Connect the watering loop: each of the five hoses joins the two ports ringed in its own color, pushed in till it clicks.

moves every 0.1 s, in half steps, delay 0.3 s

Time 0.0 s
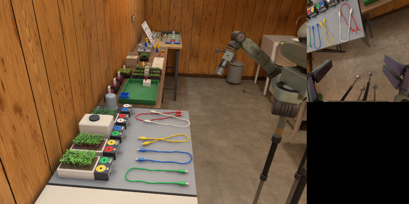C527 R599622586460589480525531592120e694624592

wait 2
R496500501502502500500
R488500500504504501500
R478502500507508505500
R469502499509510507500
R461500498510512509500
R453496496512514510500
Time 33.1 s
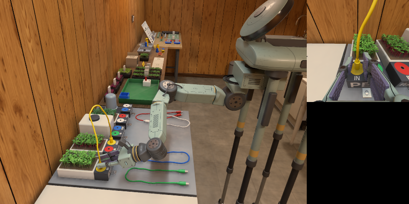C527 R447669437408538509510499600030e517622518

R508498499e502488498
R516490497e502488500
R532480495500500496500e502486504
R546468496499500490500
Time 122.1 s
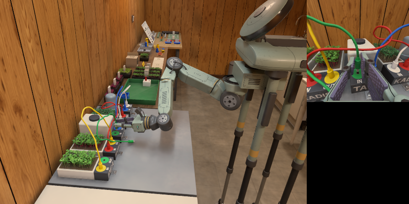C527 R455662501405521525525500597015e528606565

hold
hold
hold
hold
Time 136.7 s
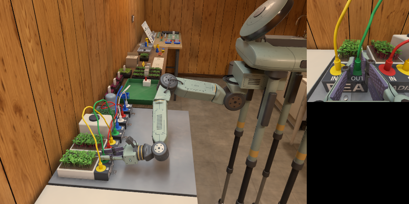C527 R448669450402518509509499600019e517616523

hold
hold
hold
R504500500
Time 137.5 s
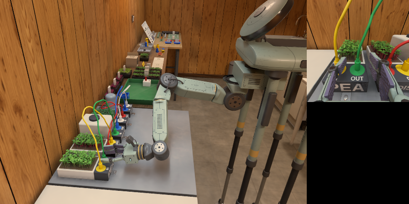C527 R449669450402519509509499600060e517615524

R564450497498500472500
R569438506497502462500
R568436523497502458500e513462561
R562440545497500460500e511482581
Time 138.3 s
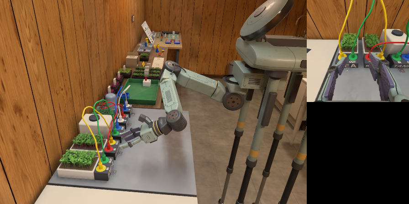C527 R471652455415552508508499600060e521603537

R553454588497502468500
R554454590497500468500
R554454590497500468500
R553456588497502468500
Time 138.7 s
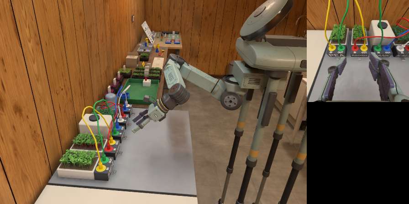C527 R483642473429570506508499600060e528598557

R551456584497502468500e548496566
R542464569498500474500e542494551
R528474548498500480500
R516486529
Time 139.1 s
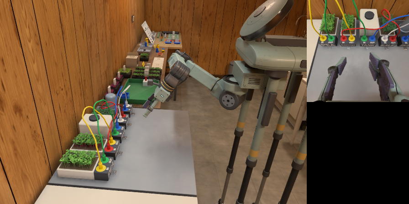C527 R494632491446584504508500600060e537598575

R507494511500502494500
hold
R500500500
hold
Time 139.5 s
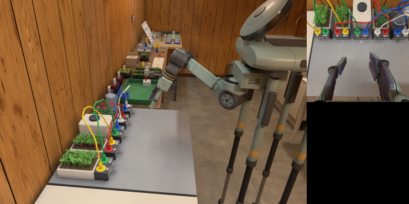C527 R500628500456590503508501600060e544598583

hold
hold
hold
hold
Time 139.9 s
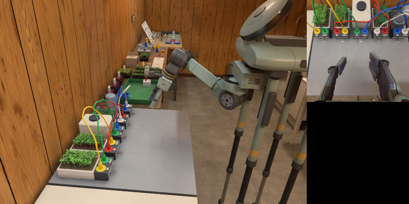C527 R500628500456590503509500600060e544597583

hold
hold
hold
hold
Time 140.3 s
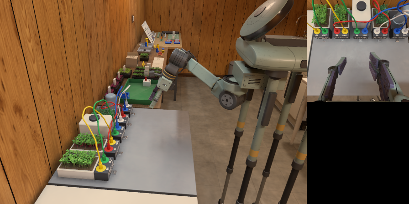C527 R500628500456590503509500600060e544597583

done
